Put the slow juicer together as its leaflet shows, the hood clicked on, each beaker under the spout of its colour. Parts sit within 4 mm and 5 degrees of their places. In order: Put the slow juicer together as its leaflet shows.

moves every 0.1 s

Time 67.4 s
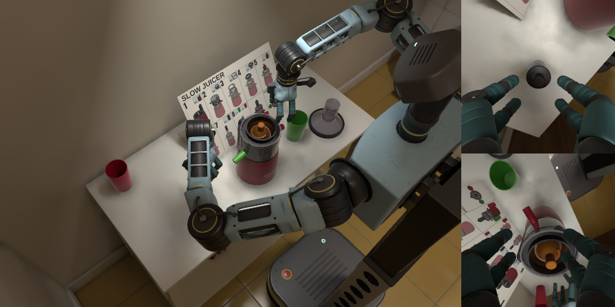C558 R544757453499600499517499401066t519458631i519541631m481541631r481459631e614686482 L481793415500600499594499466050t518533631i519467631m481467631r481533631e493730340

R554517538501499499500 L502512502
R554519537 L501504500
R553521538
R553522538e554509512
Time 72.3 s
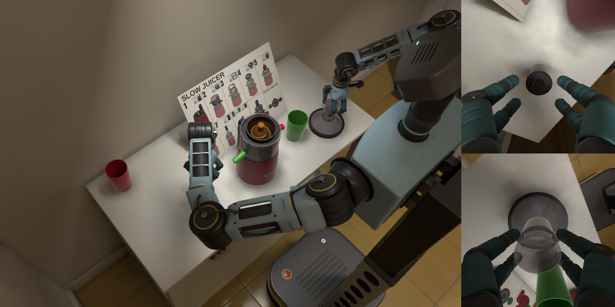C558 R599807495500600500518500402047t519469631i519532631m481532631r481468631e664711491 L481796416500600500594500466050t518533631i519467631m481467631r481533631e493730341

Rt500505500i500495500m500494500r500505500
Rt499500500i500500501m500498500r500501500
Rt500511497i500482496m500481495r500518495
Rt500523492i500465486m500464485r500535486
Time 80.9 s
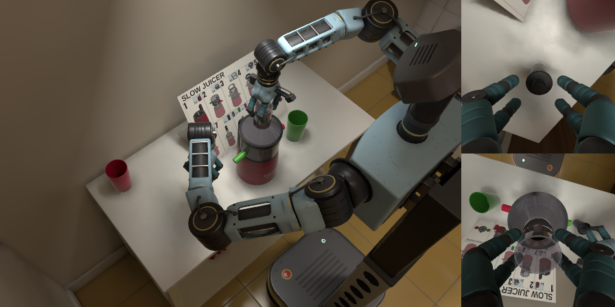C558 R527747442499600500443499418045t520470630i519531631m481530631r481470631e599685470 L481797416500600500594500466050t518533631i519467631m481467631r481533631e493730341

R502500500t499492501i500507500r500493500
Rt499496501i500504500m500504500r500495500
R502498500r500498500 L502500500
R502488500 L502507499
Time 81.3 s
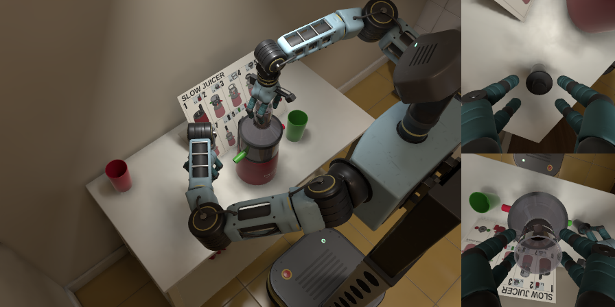C558 R527747442499600500443499418056t519464631i519536631m481536631r481464631e599685470 L481797416500600500594500466050t518533631i519467631m481467631r481533631e493730341

R501476500 L503515499
R501466500 L503522499
R502462500 L503525499
R502465500 L503523499
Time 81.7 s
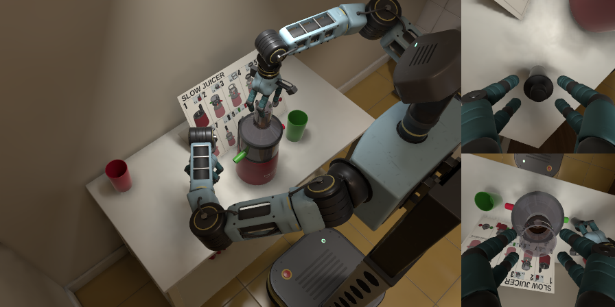C558 R527737442499600500443499418056t519464631i519536631m481536631r481464631e600681469 L481803416500600500594500466050t518533631i519467631m481467631r481533631e494732342

R502472499 L503520499
R502483500 L502512499
L501506499
R502497500
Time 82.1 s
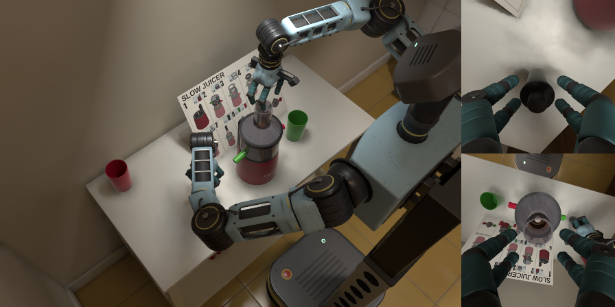C558 R527730442499600500443499418056t519464631i519536631m481536631r481464631e600679467 L482809415500600500594500466050t518533631i519467631m481467631r481533631e494734342

hold
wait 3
L502499500
L502498501
hold
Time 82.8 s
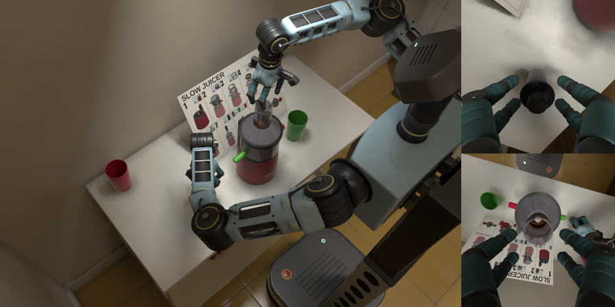C558 R527730442499600500443500418056t519464631i519536631m481536631r481464631e600678467 L482809416500600500594500466050t518533631i519467631m481467631r481533631e494734342

hold
hold
Lm500506500r500494500
Lm500511502r500490502
Lm500517498r500484499
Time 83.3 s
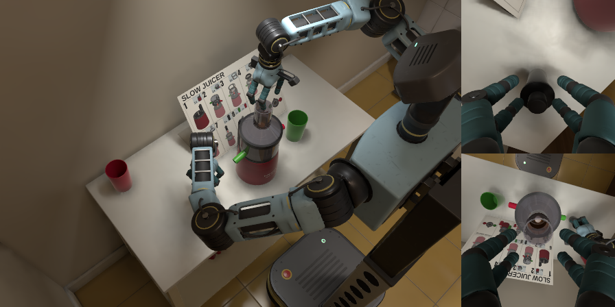C558 R527730442499600500443499418056t519464631i519536631m481536631r481464631e600679467 L482809416500600500594500466050t518533631i519467631m481471632r481529631e494734342

Lm500517497r500484498
Lm500518495r500483496
Lm500518494r500482494
Lm500519493r500481493
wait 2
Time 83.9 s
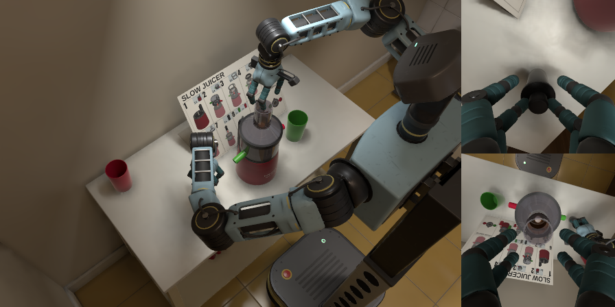C558 R527730442499600500443499418056t519464631i519536631m481536631r481464631e600678467 L482809416500600500594500466050t518533631i519467631m481481631r481520631e494734342

R511500507 L501487500
R522501516 L501472500
R537502528 L502453501
R548503536 L503440501
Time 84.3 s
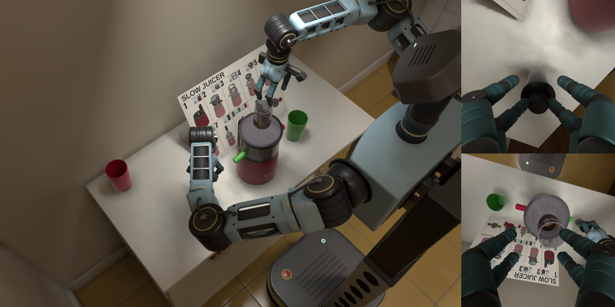C558 R534730448499600500443499418056t519464631i519536631m481536631r481464631e606678472 L481799416500600500594500466050t518533631i519467631m481481631r481520631e493732341

R555505541 L505432502
R557507543 L505429502
R557509543 L506428502
R556511543 L507428503
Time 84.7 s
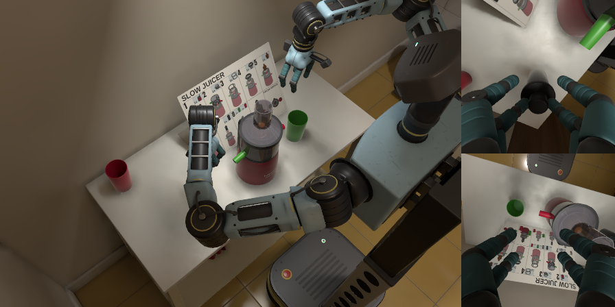C558 R550733461498600500443499418056t519464631i519536631m481536631r481464631e625679484 L483778417500600501594501466050t518533631i519467631m481481631r481520631e491725340

R555513543 L509429505
R555516543 L511429506
R555521542 L514429508e495474521
R554525541 L517430510e495464522
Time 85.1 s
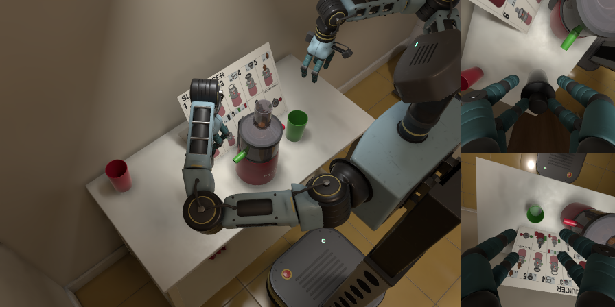C558 R568738476498600500443499418056t519464631i519536631m481536631r481464631e645685490 L486754418500600500594500466050t518533631i519467631m481481631r481520631e489718344

R551532538 L521431512e496456523
R546538535 L524433514
R538545528 L528435516e503450525
R529549521 L532439519e507447525
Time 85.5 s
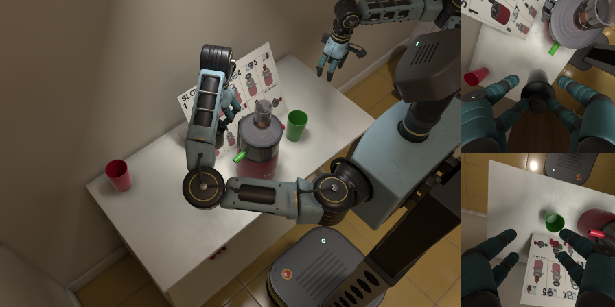C558 R585752489499600499443499418056t519464631i519536631m481536631r481464631e661693491 L495729424500600500594500466050t518533631i519467631m481481631r481520631e489704352

R518543513 L538444522e512444527
R510532506 L543450526e518446530
R504518501 L549459529e523448532
L552467532e528451533
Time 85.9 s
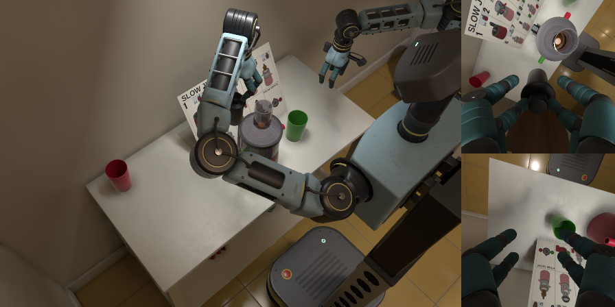C558 R588763492499600500443499418056t519464631i519536631m481536631r481464631e665698490 L509712434500600499594500466050t518533631i519467631m481481631r481520631e494684362

L554478533e528463535
R501500499 L553486532e527476537
L543494526
L531498518
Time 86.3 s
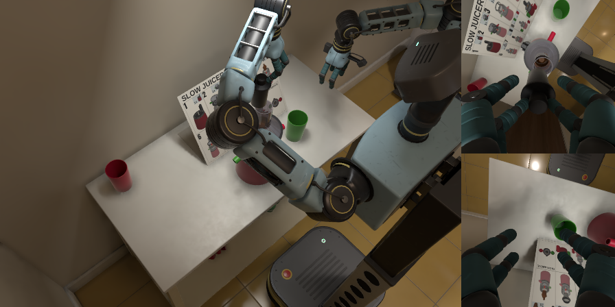C558 R589763492499600500443499418056t519464631i519536631m481536631r481464631e665698490 L526707445499600499594500466050t518533631i519467631m481481631r481520631e503674374

L517500509
hold
L502500499
hold
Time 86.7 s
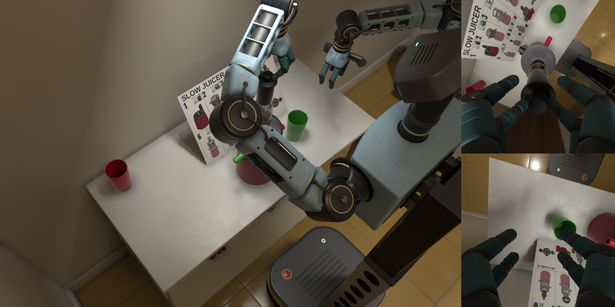C558 R589763492499600500443499418056t519464631i519536631m481536631r481464631e665698490 L529708447500600500594500466050t518533631i519467631m481481631r481520631e505673377

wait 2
R500499499
hold
R498499498 L499500497
hold
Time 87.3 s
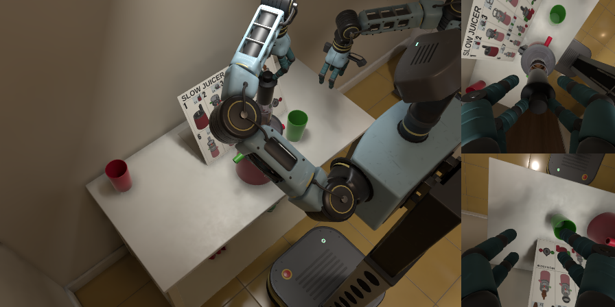C558 R588763492499600500443499418056t519464631i519536631m481536631r481464631e665698490 L529708447500600500594500466050t518533631i519467631m481481631r481520631e505674377

R499499498 L499500497
R500499498
hold
hold
L500502498
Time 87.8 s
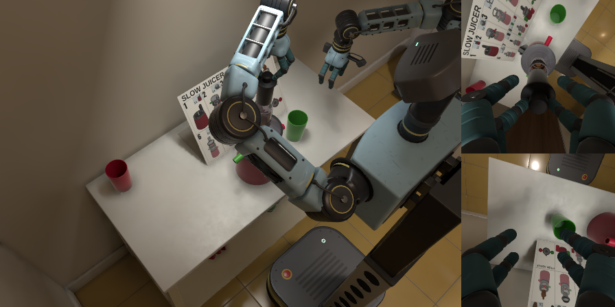C558 R588763492499600500443499418056t519464631i519536631m481536631r481464631e665698490 L528708446500600500594500466050t518533631i519467631m481481631r481520631e504674376

L501507499
L501512499500500499500
L501515499
L500516498
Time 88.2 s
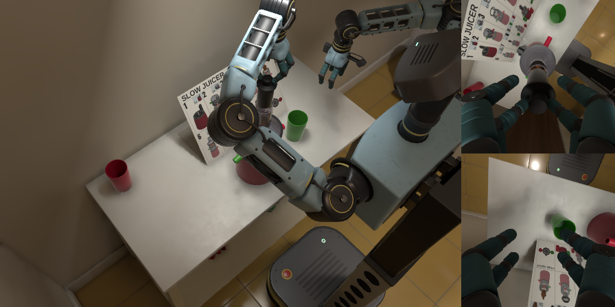C558 R588763492499600500443499418056t519464631i519536631m481536631r481464631e665698491 L529712446501600500594499466050t518533631i519467631m481481631r481520631e504675376

L500516498
L500518498
L500522498
L500527498
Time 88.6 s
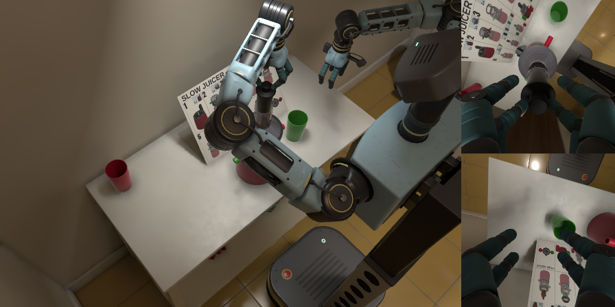C558 R588763492499600500443499418056t519464631i519536631m481536631r481464631e665698491 L529719446501600500594499466050t518533631i519467631m481481631r481520631e502678376

L500529499
L500530499
L500530499
L500528498500500500500
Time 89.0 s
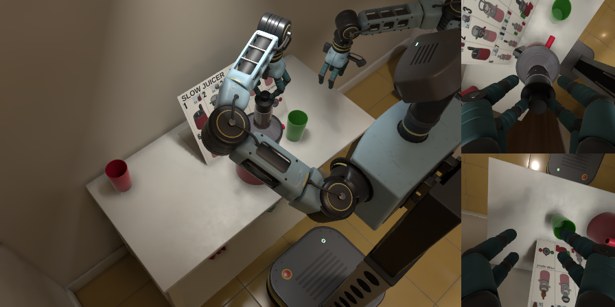C558 R588763492499600500443499418056t519464631i519536631m481536631r481464631e665698491 L528729447501600500594499466050t518533631i519467631m481481631r481520631e500682376

L500523498
L501517498
L501512498
L500508498
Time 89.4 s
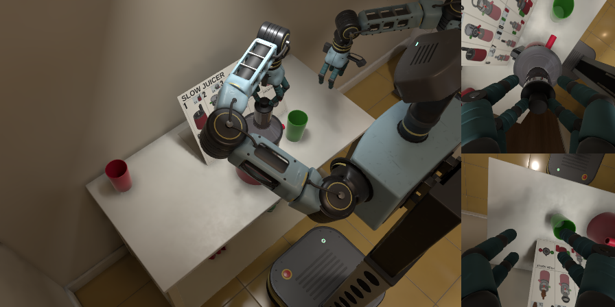C558 R588763492499600500443499418056t519464631i519536631m481536631r481464631e665698490 L529735446501600499594499466050t518533631i519467631m481481631r481520631e499685376

hold
hold
hold
Rt500489500i500511500m500511500r500490500 L500501499m500510497r500490497
Rt500485500i500515500m500515500r500485500 Lm500501500r500499500
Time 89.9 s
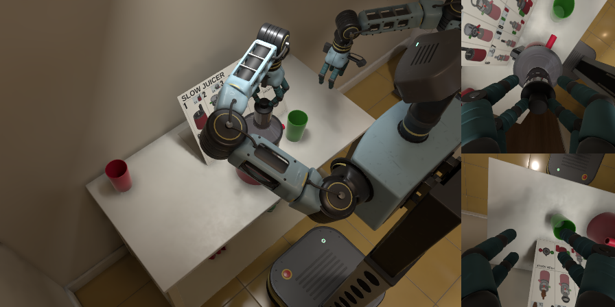C558 R588763492499600500443499418060t519462631i519538631m481538631r481462631e665698491 L528736446501600499594499466050t518533631i519467631m481481631r481520631e498686376

Lt500502500i500498500m500498500r500502500
Rr500492500 Lt500505500i500495500m500496500r500504500
Lt500501500i500499500
Lt500498500i500501500
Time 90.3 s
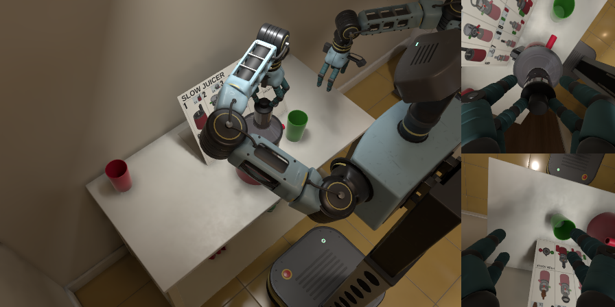C558 R588763492499600500443499418084t519450631i519550631m481550631r481450631e665698491 L528736447501600499594499466055t518536631i519465631m481478631r481523631e498686376

R497502497500501499500 L501495498m500490500r500510500
R490508494498504497500 L501485498r500509500
R482515490495509494500 L499476497
R476521489491515490500e453500508 L496471495
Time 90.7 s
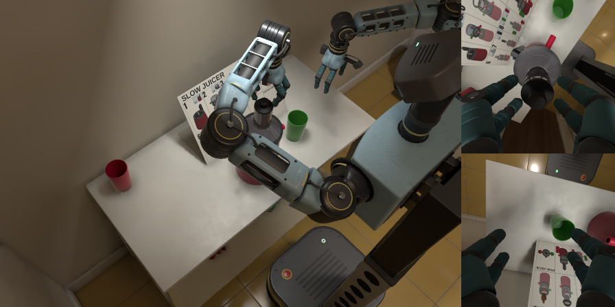C558 R586766491502600497439499421085t519449631i519551631m481551631r481449631e660698492 L529733446501600499594499466051t518533631i519466631m481469631r481532631e499684376

R473524488488520487500 L488474487
R472526488486523486500 L479482476
R473527488485524486500 L470491465
R474528488483525488500 L463499458
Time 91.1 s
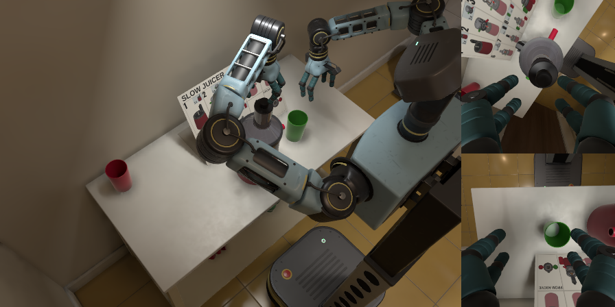C558 R577774487516597479421500438085t519449631i519551631m481551631r481449631e642700493 L523726440501600500594499466051t518533631i519466631m481468631r481533631e496683369

R476529488482525489500 L460504454e484510451
R478531490481525491500 L458508453e487512449
R481532491481524492500 L460509454
R484534493482523494500 L462510457499500501500
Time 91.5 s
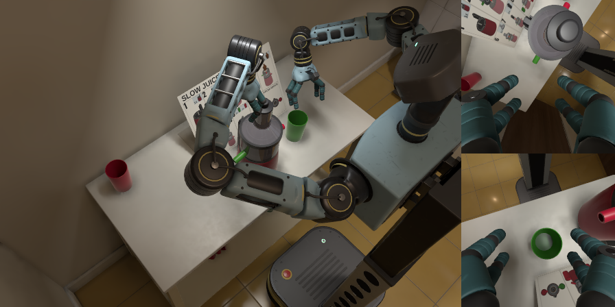C558 R569783483519588457408500461085t519449631i519551631m481551631r481449631e629711491 L510727427501600500594499466051t518533631i519466631m481468631r481533631e492687351

R488532495485519496500 L468509463
R493528497490513498500 L476507472
R497520498495507499500 L485504481
R500512499498503500500 L493502490
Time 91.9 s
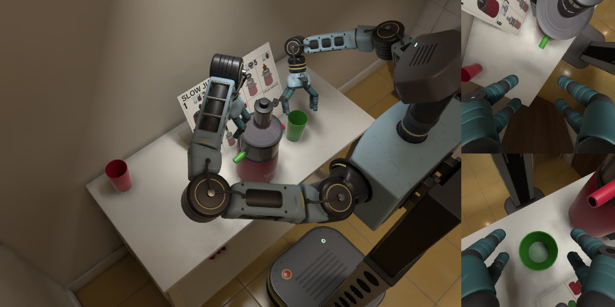C558 R565794481512578439402501481085t519449631i519551631m481551631r481449631e624720488 L499730414500600500594500466051t518533631i519466631m481468631r481533631e491691340

hold
hold
hold
hold
hold
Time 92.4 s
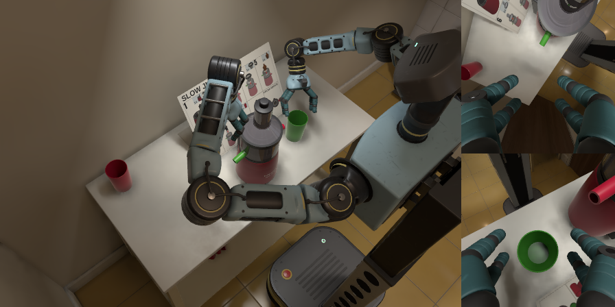C558 R565796481512578438402501482085t519449631i519551631m481551631r481449631e623721488 L498731413500600499594500466051t518533631i519466631m481468631r481533631e491691339

hold
R502499500 L502499500
R503499500 L502499501
hold
L502499500
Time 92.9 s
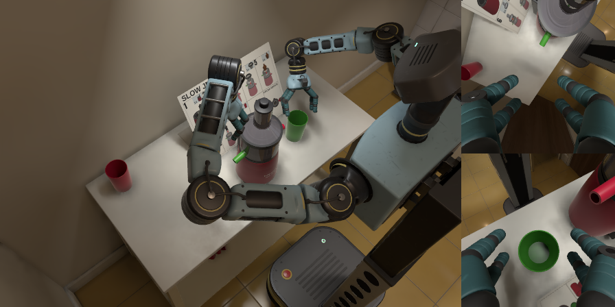C558 R565796481512578438402501482085t519449631i519551631m481551631r481449631e624721488 L499731414500600499594500466051t518533631i519466631m481468631r481533631e491691339

hold
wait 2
R501508500
R500516500
R500524500500501501500
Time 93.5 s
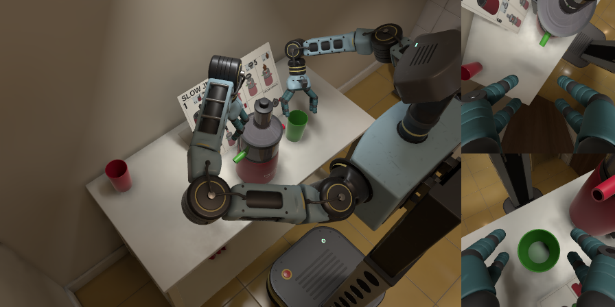C558 R565798481512578438402501482085t519449631i519551631m481551631r481449631e623723488 L499730414500600499594500466051t518533631i519466631m481468631r481533631e491691339

R500526500
R501527500
R501525500
R501522500
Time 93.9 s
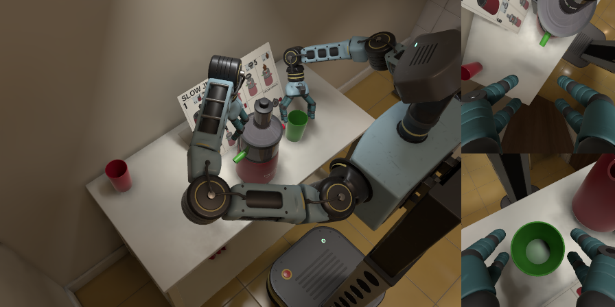C558 R565806481511577438401500483085t519449631i519551631m481551631r481449631e619728485 L499731414500600499594500466051t518533631i519466631m481468631r481533631e491691339

R501518499
R501511499
R501505499
hold
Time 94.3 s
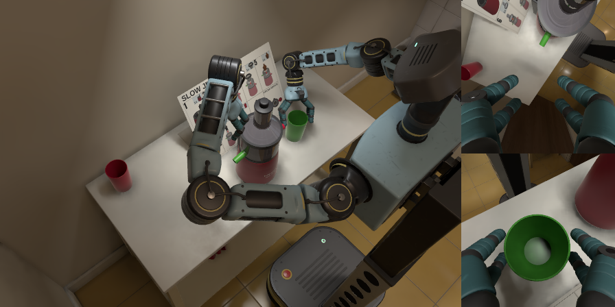C558 R565812481511578438401500483085t519449631i519551631m481551631r481449631e617731482 L499731414500600499594500466051t518533631i519466631m481468631r481533631e491691339

hold
hold
Rt500505500i500494500m500495500r500505500
hold
Rt500505500i500494500m500495500r500505500
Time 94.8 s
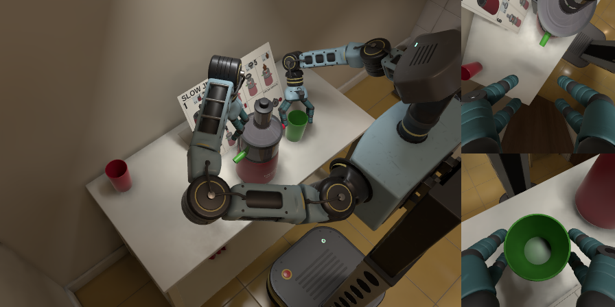C558 R565812482511578438401500483077t519453631i519546631m481547631r481453631e617731482 L499731414500600499594500466051t518533631i519466631m481468631r481533631e491691339

Rt500505500i500494500m500495500r500505500
Rt500505500i500494500m500495500r500506500
Rt500505500i500494500m500495500
Rt500505500i500494500m500495500r500505500
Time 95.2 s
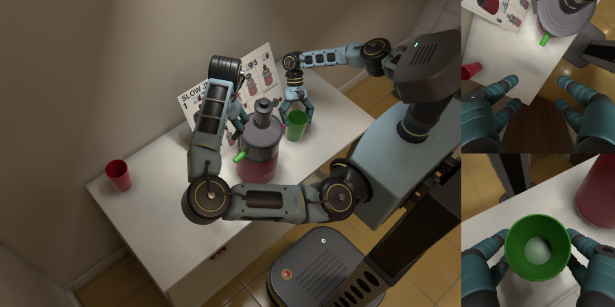C558 R565812482511578438401500483067t519459631i519541631m481541631r481459631e617731482 L499731414500600499594500466051t518533631i519466631m481468631r481533631e491691339

Rt499500500i500499500m500495500r500505500
Rt500499500m500495500r500505500
Rt500503500i500495500m500496500r500504500
Rt500509499i500487499m500489499r500511499
Rt500514499i500479498m500480498r500520498
R502493499t500515499i500477497m500478497r500523497
R502482498t500514499r500522497
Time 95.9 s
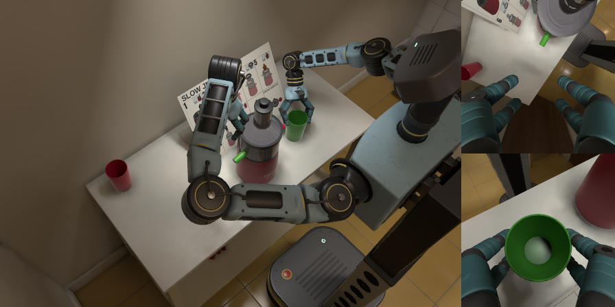C558 R565811481511578438401500483064t519460631i519540631m481539631r481461631e617731483 L499731414500600499594500466051t518533631i519466631m481468631r481533631e491691339

R505469493500496500500
R510458484500489500500
R515455477500480500500
R517459473499472500500
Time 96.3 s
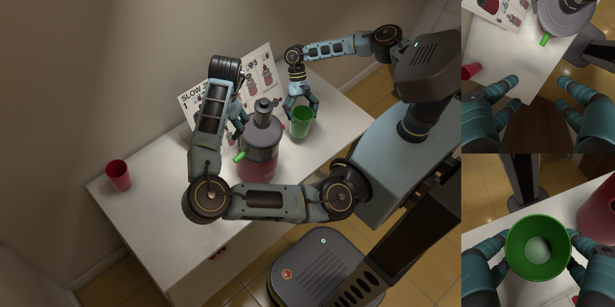C558 R568798476519578441405500469064t519460631i519540631m481539631r481461631e623723488 L499731414500600499594500466051t518533631i519466631m481468631r481533631e491691339

R517464472499467499500
R517468472499465499500
R517470472499465499500
R517472472499465499500
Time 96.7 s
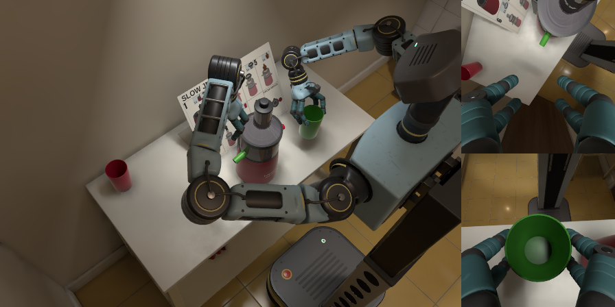C558 R574787468541578453424500434064t519460631i519540631m481539631r481461631e623715489 L499731414500600499594500466051t518533631i519466631m481468631r481533631e491691339

R517472471499465499500
R518472471499464500500e489479497
R518473470499464500500
R519474470500464499500
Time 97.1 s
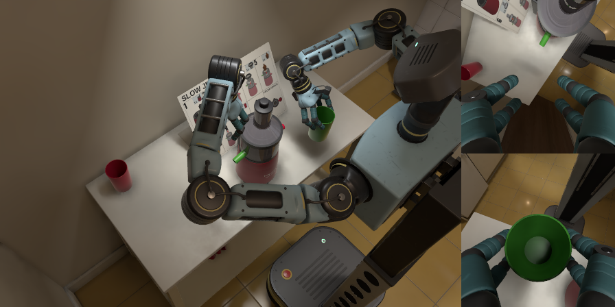C558 R580778458557578473458500409064t519460631i519540631m481539631r481461631e620709488 L499731414500600499594500466051t518533631i519466631m481468631r481533631e491691339

R520477469500465499500
R521480467500465499500
R521487466499465500500e481488490
R522496465499465499500e477485487
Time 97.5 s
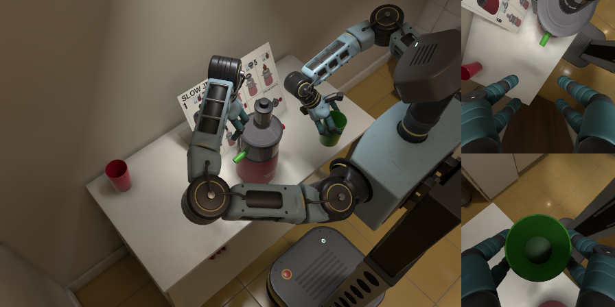C558 R587772448563578499498501400064t519460631i519540631m481539631r481461631e615703486 L499731414500600499594500466051t518533631i519466631m481468631r481533631e491691339

R521508467499465499500e473490484
R520520471499465499500
R516529477499466500500
R513535482500466500500
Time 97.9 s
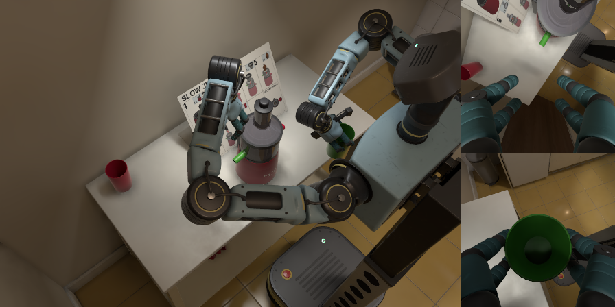C558 R593779439559577524538500408064t519460631i519540631m481539631r481461631e605702480 L499731413500600499594500466051t518533631i519466631m481468631r481533631e491691339

R510538487500466500500
R508540490499465500500
R506542492499467500500
R505547494499470501500e482529478
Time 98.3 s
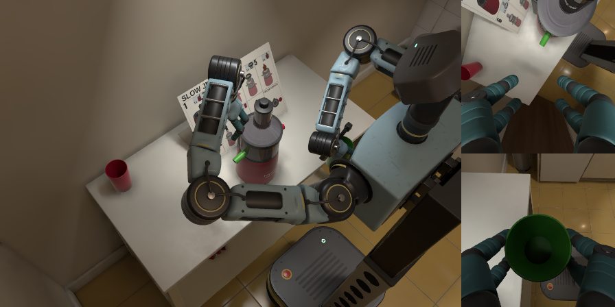C558 R595791437547577543568499427064t519460631i519540631m481539631r481461631e596709472 L499731413500600499594500466051t518533631i519466631m481468631r481533631e491691339

R504545496500476501500e487528482
R503537497499485501500e493525487
R502524498
R502512499
